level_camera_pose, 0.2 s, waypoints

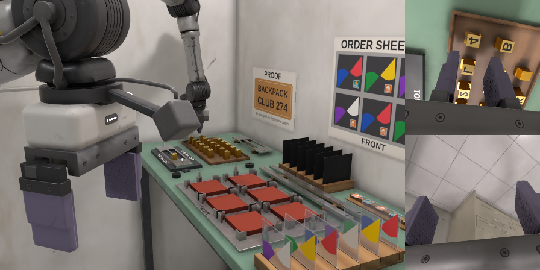R -105 156 338, 0 100 0, -35 0 -94, 94. L -41 373 1532, -13 94 32, 93 0 37, 32. Base. Camera 1326, 0 25 97, 100 2 0
R474539334500600500465500406094 L490593633487594532593500537032 B500500500

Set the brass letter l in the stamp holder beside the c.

L489596633487594532593500537032
